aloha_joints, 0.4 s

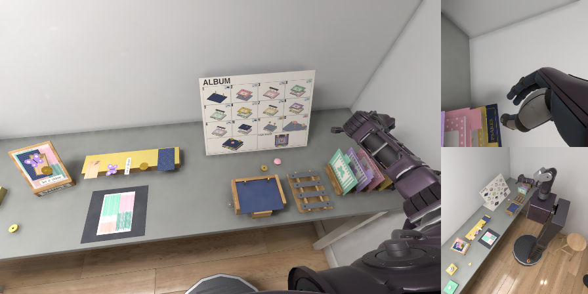R joints 18 57 -23 70 -2 -68 57, 431 -624 1025, -23 -53 -82, 63 -72 29, 22, tips 13 22 105, 20 57 106, 5 57 105, -9 34 55, -18 33 50. Torso joints 864. Base. Camera 122 -22 1576, 57 -14 -81, -24 -97 0
[0.321, 1.000, -0.400, 1.216, -0.041, -1.193, 0.993, 0.28, 0.013, 0.022, 0.105, 0.020, 0.057, 0.106, 0.005, 0.057, 0.105, -0.009, 0.034, 0.055, -0.018, 0.033, 0.050, 0.864, 0.000, 0.000, 0.000]

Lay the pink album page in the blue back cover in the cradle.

[0.253, 0.971, -0.214, 1.226, 0.035, -1.194, 1.260, 0.17, 0.013, 0.028, 0.103, 0.020, 0.052, 0.105, 0.005, 0.052, 0.104, -0.009, 0.034, 0.055, -0.017, 0.033, 0.049, 0.864, 0.000, 0.000, 0.000]
